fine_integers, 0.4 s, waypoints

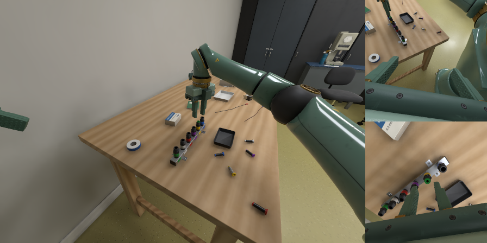R 683 -245 912, 0 1 -100, 28 -96 -1, 33. L 406 143 1082, 5 -77 -64, -100 -1 -6, 110. Camera 251 -28 1185, 79 -27 -55, -32 -95 0
68304,-24478,91173,-31054,-4399,-9,3294,40634,14268,108237,17036,-17290,8597,11000

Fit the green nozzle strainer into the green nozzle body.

68275,-24632,90816,-31053,-4394,-8,3294,40605,14257,108247,17034,-17297,8605,11000
